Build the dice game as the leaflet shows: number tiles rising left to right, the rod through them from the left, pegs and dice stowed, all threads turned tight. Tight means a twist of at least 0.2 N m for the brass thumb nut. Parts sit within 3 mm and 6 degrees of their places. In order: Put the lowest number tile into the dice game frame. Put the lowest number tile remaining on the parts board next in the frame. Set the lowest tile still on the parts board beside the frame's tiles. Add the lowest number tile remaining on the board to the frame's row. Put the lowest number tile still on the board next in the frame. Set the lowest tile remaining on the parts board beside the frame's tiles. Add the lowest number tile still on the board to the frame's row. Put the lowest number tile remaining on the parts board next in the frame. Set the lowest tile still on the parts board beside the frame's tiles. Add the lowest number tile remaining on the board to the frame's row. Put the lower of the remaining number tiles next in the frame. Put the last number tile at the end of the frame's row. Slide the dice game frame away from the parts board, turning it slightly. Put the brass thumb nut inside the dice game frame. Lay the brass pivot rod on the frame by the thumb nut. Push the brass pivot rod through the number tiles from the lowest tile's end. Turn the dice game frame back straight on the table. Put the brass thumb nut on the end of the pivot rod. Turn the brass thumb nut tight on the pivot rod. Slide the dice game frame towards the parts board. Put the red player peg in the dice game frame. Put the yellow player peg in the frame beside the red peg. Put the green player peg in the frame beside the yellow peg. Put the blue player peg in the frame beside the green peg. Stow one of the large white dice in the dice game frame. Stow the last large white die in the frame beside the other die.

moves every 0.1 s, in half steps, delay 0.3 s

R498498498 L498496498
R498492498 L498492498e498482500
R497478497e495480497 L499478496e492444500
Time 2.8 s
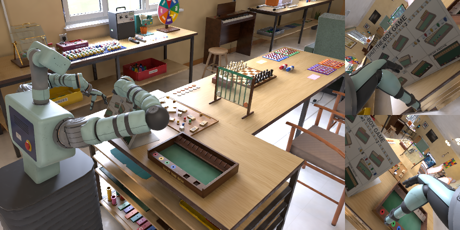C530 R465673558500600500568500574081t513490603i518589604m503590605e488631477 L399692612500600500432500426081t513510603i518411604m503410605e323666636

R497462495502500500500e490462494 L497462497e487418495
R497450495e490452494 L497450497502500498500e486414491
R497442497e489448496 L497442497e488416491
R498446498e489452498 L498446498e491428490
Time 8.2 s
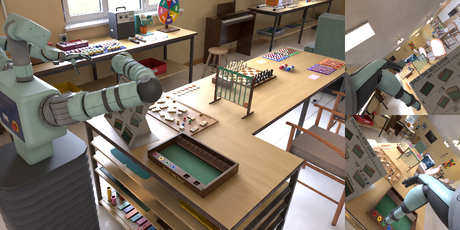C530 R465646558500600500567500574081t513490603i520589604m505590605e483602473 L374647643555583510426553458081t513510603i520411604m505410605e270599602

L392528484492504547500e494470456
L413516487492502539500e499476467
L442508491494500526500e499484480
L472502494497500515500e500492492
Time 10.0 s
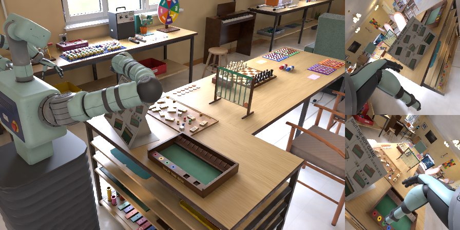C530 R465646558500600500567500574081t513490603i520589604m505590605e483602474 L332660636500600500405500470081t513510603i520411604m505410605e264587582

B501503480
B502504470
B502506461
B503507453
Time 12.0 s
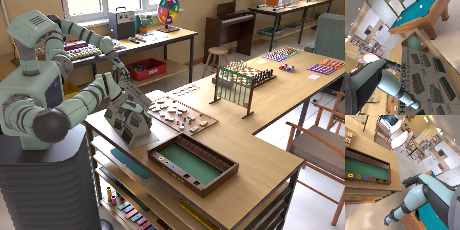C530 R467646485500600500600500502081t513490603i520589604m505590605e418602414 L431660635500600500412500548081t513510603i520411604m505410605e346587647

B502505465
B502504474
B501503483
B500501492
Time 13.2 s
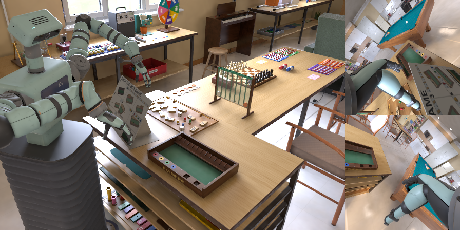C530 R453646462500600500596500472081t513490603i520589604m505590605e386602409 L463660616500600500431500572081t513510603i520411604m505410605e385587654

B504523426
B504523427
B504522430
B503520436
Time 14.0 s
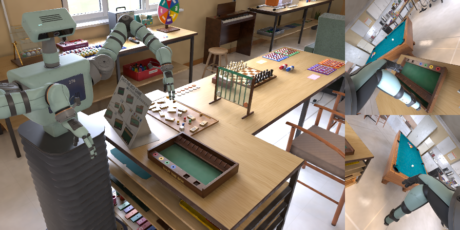C530 R427646448500600500577500436081t513490603i520589604m505590605e343602426 L499660584500600500466500594081t513510603i520411604m505410605e442587649

hold
hold
hold
hold
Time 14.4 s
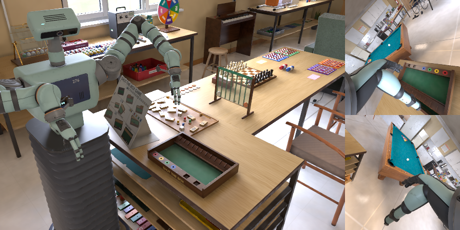C530 R419646445500600500569500428081t513490603i520589604m505590605e333602433 L506660573500600500476500597081t513510603i520411604m505410605e456587644

hold
hold
hold
hold
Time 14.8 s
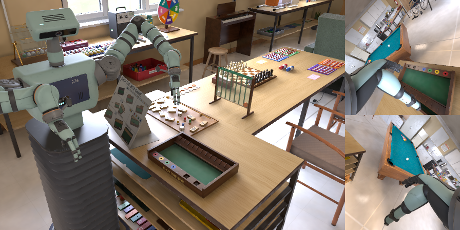C530 R418646445500600500569500428081t513490603i520589604m505590605e333602433 L505660572500600500477500597081t513510603i520411604m505410605e456587644

hold
hold
L512502516498494500500t500498501i500505501m500503500
L532506534495486503500t500492501i500511501m500508500
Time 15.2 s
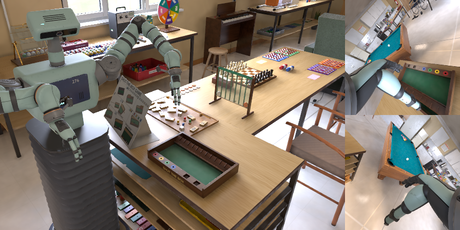C530 R419646445500600500569500428081t513490603i520589604m505590605e333602433 L506660573500600500477500597081t513510603i520411604m505410605e457587644

L553512553489478507500t500488501i500514501m500512500
L571518570486468509500t500489501i500512500m500512500
L582520580486460511500t500491500i500511500m500512500
L585522583484454512500t500495499i500510500m500512500
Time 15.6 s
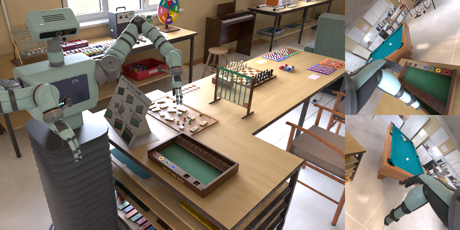C530 R419646445500600500569500428081t513490603i520589604m505590605e333602433 L509661576499600498471501596080t513508604i520417605m505414605e456588645

L585522585485450514500t500497498i500504500m500510500e525530502
L585522585488446517500t500492499i500504500m500505500
L582526588488442519500t500499500m500501500
L576530591490440519500t500495500i500505499m500503499
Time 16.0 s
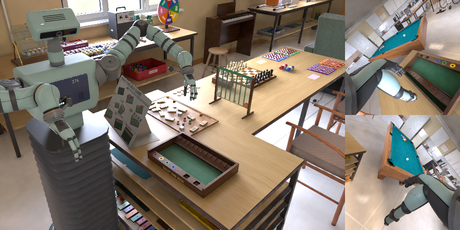C530 R419646445500600500569500428081t513490603i520589604m505590605e333602433 L526666592492598485445508583052t513495605i520432606m505429605e460593646

L565538596493440516500t500496500i500501500m500502500
L548546600495438515500t500495500m500501500
L527554600499436515500i500500501m500501500
L507564601501438512500t500493499i500503499m500504499
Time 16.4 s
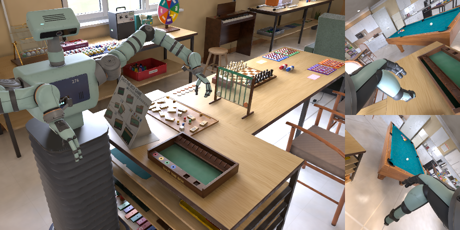C530 R419646445500600500569500428081t513490603i520589604m505590605e333602433 L545672611486594470415504552043t513491605i520436605m505435605e468598644

L484570598502438510500t500498500i500499500m500499500
L468572594506438507500i500498500m500498501
L455570588507440503500i500498500
L446570586506442501500t500501500
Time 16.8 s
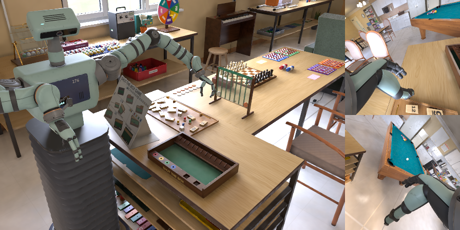C530 R419646445500600500569500428081t513490603i520589604m505590605e333602433 L552685633491592462401494509035t513486604i520438606m505437605e474603641

L441564583506444499500
L439556582505448497500
L432552581505452495500e521522491
L426546587505452493500e516530496
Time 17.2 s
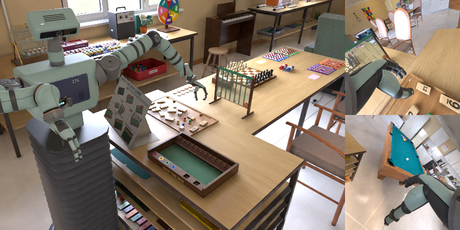C530 R419646445500600500569500428081t513490603i520589604m505590605e333602433 L545701653505593463407491464036t513485604i520436605m505435606e475605641

L420546588502456491500e511542504
L420548582502460489500e510554506
L436556562500470492500
L458562538501480496500
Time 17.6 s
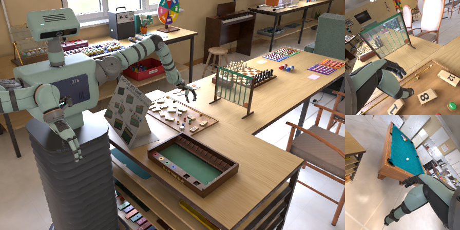C530 R419646445500600500569500428081t513490603i520589604m505590605e333602433 L531712671522593471426496432037t513485604i520436605m505435606e478610639

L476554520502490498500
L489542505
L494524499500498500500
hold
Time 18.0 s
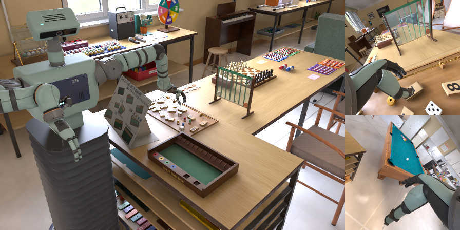C530 R419646445500600500569500428081t513490603i520589604m505590605e333602433 L519725685533591477443500418037t513485604i520436605m505435606e480624640

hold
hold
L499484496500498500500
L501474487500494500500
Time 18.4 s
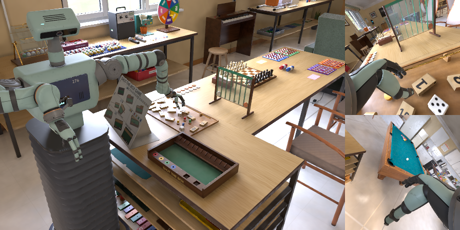C530 R419646445500600500569500428081t513490603i520589604m505590605e333602433 L518731686534591477444500417037t513485604i520436605m505435606e481631640

L506482472500492498500
L509496459500490500500
L507508468500492500500
L501514485500494500500
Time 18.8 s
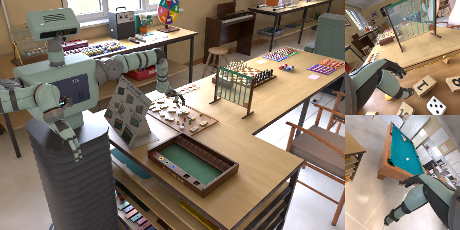C530 R419646445500600500569500428081t513490603i520589604m505590605e333602433 L518729685534591478446500416037t513485604i520436605m505435606e481627640

L497510497
L498502500
hold
hold
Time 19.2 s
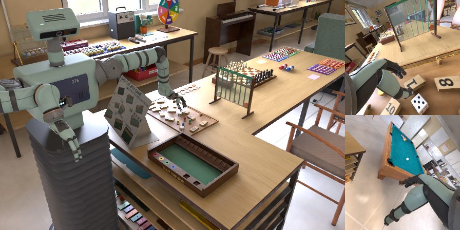C530 R419646445500600500569500428081t513490603i520589604m505590605e333602433 L520730678536591481452500412037t513485604i520436605m505435606e482626638

L496504501
L498514500
L498520500
L498518500
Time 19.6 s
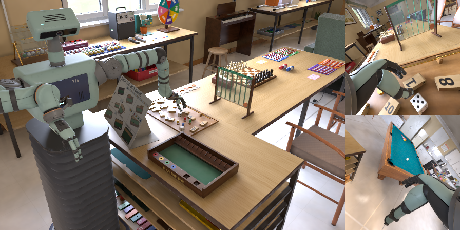C530 R419646445500600500569500428081t513490603i520589604m505590605e333602433 L520731679536591481452500412037t513485604i520436605m505435606e482626638

L498508500
L496500499
hold
hold
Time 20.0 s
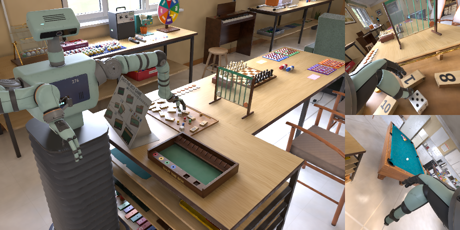C530 R419646445500600500569500428081t513490603i520589604m505590605e333602433 L520736679536591480452500412037t513485604i520436605m505435606e483631638

Lm500501499
Lt500497500i500502500m500504499
Lt500495500i500505500m500505500
L498496500
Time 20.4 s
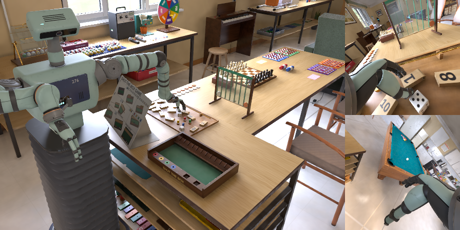C530 R419646445500600500569500428081t513490603i520589604m505590605e333602433 L520736679536591481452500412037t513485604i520436605m505435605e483632637

Lt500496500i500505500m500504500
Lt500496500i500505500m500505500
Lt500496500m500505500
Lt500498500i500501500m500501500
Lt500493498i499502499m500502499
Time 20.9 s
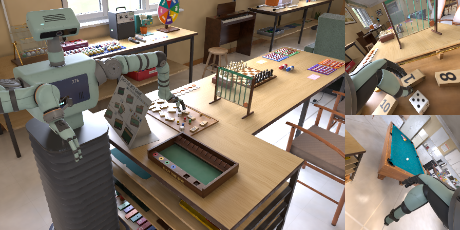C530 R419646445500600500569500428081t513490603i520589604m505590605e333602433 L520736679536591481452500412027t513481604i520441605m506440605e483632637

Lt501488497i499505499m499504498
Lt501487497
L498492500t501487497i499508498m500507498
L498474500m500507498
L497450495502504500500t501492498i500506499m500505499
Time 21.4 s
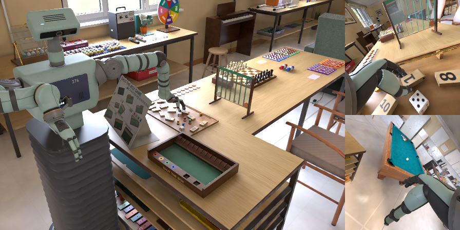C530 R419646445500600500569500428081t513490603i520589604m505590605e333602433 L520736679536591481452500412023t513478604i520443605m506443605e483632637

L495426468512520497500
L494416438521538495500t501490498
L492428403530554495500t501488497i499507498m500506498
L491448379536564496500t501487497
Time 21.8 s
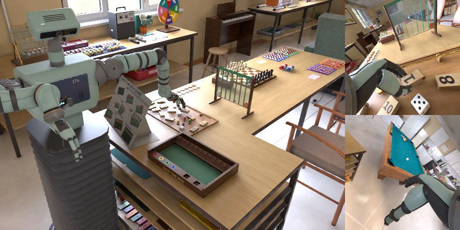C530 R419646445500600500569500428081t513490603i520589604m505590605e333602433 L520731678535592481451501413022t513478604i520443605m505443605e482626638

L491458371539572499500
L491464371539576501500
L490468369540580503500
L490474367538582506500
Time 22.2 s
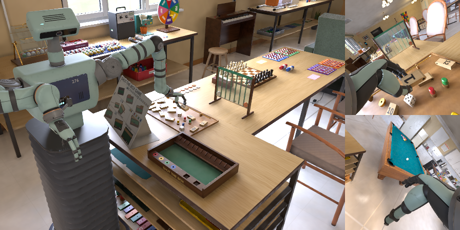C530 R419646445500600500569500428081t513490603i520589604m505590605e333602433 L518716659532594490423520439022t513479604i520444605m506443605e478610640

L489480365537582508500
L489486365535580510500
L489492365532576513500
L488498369528568514500
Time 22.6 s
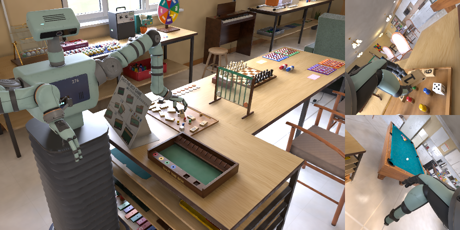C530 R419646445500600500569500428081t513490603i520589604m505590605e333602433 L516710631526596502404526500022t513478604i520444605m506443605e474603640

L490508385522556514500
L491516408515542511500
L493524442508524506500
L496528474503512503500
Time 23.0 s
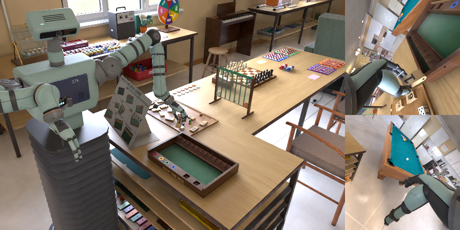C530 R419646445500600500569500428081t513490603i520589604m505590605e333602433 L514709602522597514418510556022t513478604i520444605m506443605e475603639

L498516492t501492498i500504499m499503499
L496502499500502500500
hold
L498496500t501491498i499505499m500504499
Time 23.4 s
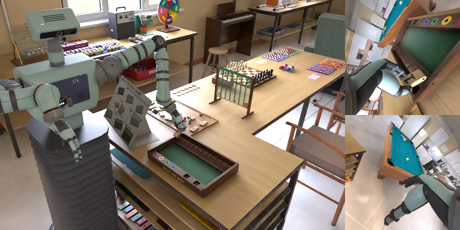C530 R419646445500600500569500428081t513490603i520589604m505590605e333602433 L513715588519597518431500573022t513478604i520444605m506443605e481610636

L500498500
L502502500497498503500
L503506503495496503500
L501508504
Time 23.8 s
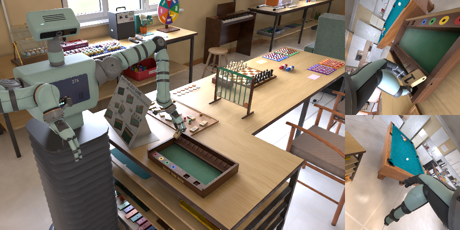C530 R419646445500600500569500428081t513490603i520589604m505590605e333602433 L513716588519597517432500573023t513479604i520443605m505443605e482610636

L501508504
L497504505
L495500503
L497506505
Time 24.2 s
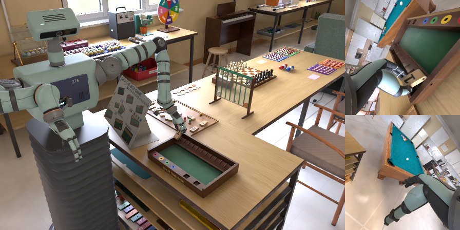C530 R419646445500600500569500428081t513490603i520589604m505590605e333602433 L514718588517597515431501572023t513479604i520443605m505443605e482611635

L499514504
L498512502
L498506498
Lt500491498
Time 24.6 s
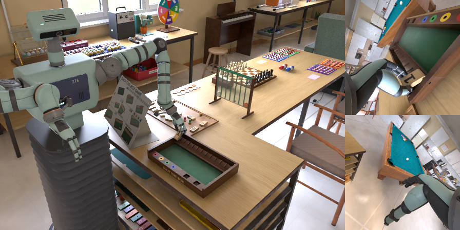C530 R419646445500600500569500428081t513490603i520589604m505590605e333602433 L514719589518597515431501572023t513479604i520443605m505443605e483613635

hold
hold
Lt500496499i500503499m500502499
L498494498t501500500i500501500m500501500
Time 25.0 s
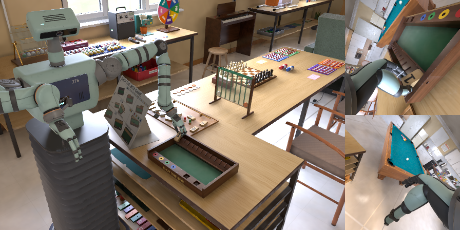C530 R419646445500600500569500428081t513490603i520589604m505590605e333602433 L514722589517597515431501572023t513479604i520443606m505443605e484614634

Lt500501500i500499500m500499500
L496494501t500501500i500498500m500498500
L496494501t500502500i500497500m500497500
L496492501t500503500i500497500m500497500
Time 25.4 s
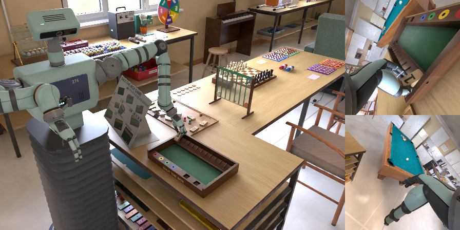C530 R419646445500600500569500428081t513490603i520589604m505590605e333602433 L514722589517597515431501572024t513480604i520443605m505443605e484614634

L496478501t500504500i500496500m500496500
L494462512
L491460549
L489466587498498500500
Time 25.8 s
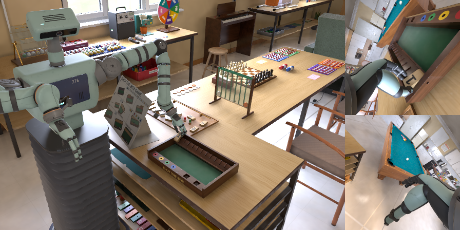C530 R419646445500600500569500428081t513490603i520589604m505590605e333602433 L514721589517597515431501572029t513482605i520440606m505440605e483614635

L488480609
L487492622500498502500
L488498626500498502500e475480514
L488498626498498502500
